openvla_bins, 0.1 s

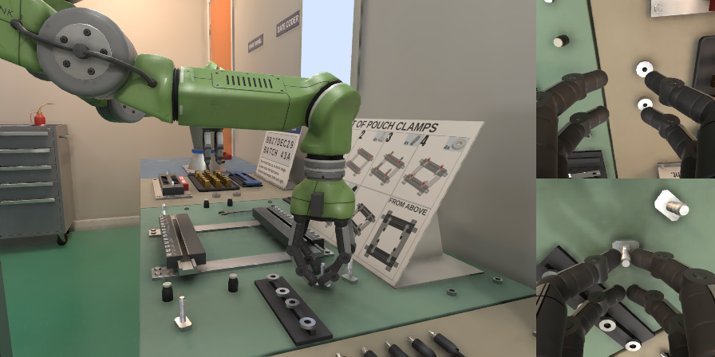R 80 145 551, -1 98 18, 94 7 -32, 6, tips 18 -10 147, 18 12 147, -18 8 147, -18 -8 147. L -175 -61 1132, -1 98 17, -24 -17 96, 31, tips 18 23 146, 18 -23 147, -18 -23 146, -18 23 146. Base. Camera 273, 1 -98 -18

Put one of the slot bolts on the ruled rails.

128 128 128 128 128 128 0 128 131 127 128 125 127 128 127 127 128 129 127 128 128 128 128 128 128 62 128 128 128 128 128 128 128 128 128 128 128 128 128 128 128
